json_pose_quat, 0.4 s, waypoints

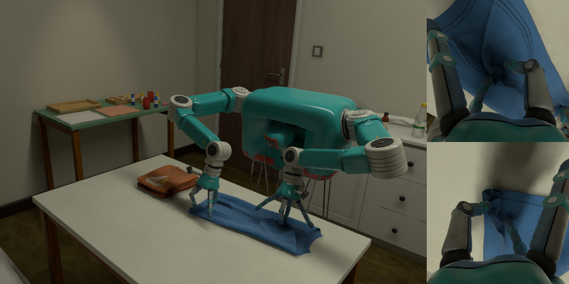R 486 -93 29, 28 -10 -95, -81 50 -30, 30, tips 0 -22 123, 96 0 109, 0 22 123, -95 0 110. L 368 175 37, 36 7 -93, 91 21 36, 30, tips 0 22 123, 93 0 111, 0 -22 123, -95 0 109. Base. Camera 1281 646 655, -71 -62 -33, -66 75 3
{"right": {"position": [0.486, -0.093, 0.029], "rotation": [0.099, -0.486, 0.860, -0.117], "gripper": 0.030, "thumb": [0.000, -0.022, 0.123], "index": [0.096, 0.000, 0.109], "middle": [0.000, 0.022, 0.123], "ring": [-0.095, 0.000, 0.110]}, "left": {"position": [0.368, 0.175, 0.037], "rotation": [0.120, 0.613, 0.769, 0.140], "gripper": 0.030, "thumb": [0.000, 0.022, 0.123], "index": [0.093, 0.000, 0.111], "middle": [0.000, -0.022, 0.123], "ring": [-0.095, 0.000, 0.109]}, "base": [0.000, 0.000, 0.000]}

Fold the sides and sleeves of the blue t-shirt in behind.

{"right": {"position": [0.483, -0.092, 0.053], "rotation": [0.032, -0.491, 0.870, -0.037], "gripper": 0.031, "index": [0.097, 0.000, 0.108], "middle": [0.000, 0.023, 0.123], "ring": [-0.096, 0.000, 0.108]}, "left": {"position": [0.364, 0.173, 0.060], "rotation": [0.032, 0.622, 0.781, 0.035], "gripper": 0.031, "index": [0.096, 0.000, 0.108], "ring": [-0.096, 0.000, 0.108]}}
